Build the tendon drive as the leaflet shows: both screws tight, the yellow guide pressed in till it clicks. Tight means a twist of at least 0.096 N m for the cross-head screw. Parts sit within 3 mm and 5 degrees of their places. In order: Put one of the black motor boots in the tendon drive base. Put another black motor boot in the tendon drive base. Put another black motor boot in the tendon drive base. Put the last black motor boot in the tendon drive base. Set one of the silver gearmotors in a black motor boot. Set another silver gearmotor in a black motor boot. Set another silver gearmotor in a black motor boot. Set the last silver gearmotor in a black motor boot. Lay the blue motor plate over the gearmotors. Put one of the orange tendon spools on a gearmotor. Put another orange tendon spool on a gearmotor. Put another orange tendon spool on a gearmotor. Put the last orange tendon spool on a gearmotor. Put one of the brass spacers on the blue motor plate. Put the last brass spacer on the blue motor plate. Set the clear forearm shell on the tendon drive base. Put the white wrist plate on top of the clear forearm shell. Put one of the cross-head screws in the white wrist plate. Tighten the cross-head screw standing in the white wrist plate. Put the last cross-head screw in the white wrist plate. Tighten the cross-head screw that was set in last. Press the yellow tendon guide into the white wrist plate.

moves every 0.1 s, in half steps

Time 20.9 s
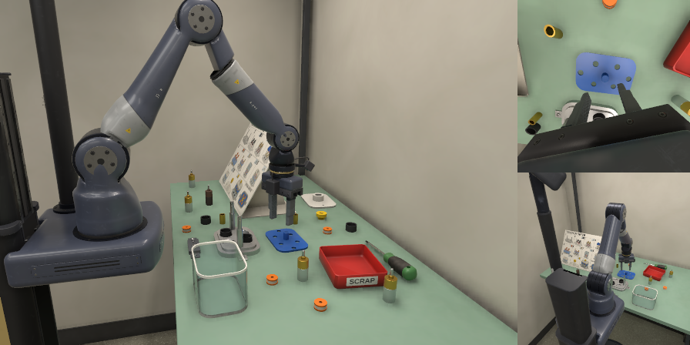C516 R519603483499600500566501425052e469478467

R595502530500526500500
R593502531499526498500
R596502532501526498500
R596502532501526498500
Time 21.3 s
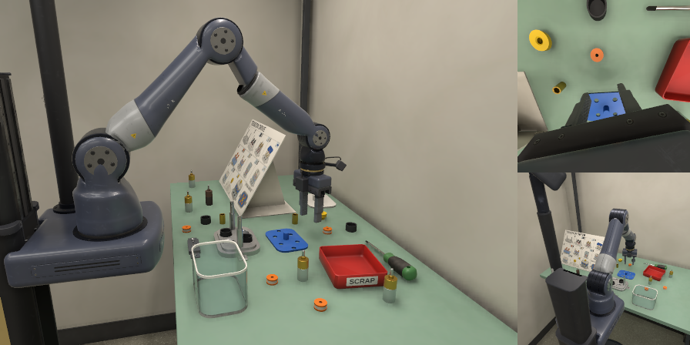C516 R540603490499600500549500413052e480489471

R595502530500526500500
R595500530500526500500
R593502529501526498500
R579500524501522498500
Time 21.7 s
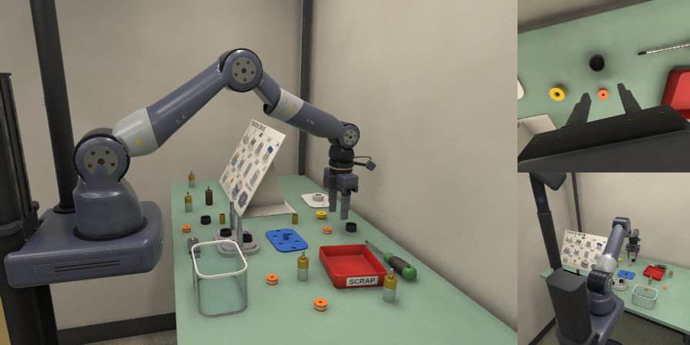C516 R561604497499600500531500405052e490505474

R557500518501516498500
R534498512499510498500
R514498505
hold
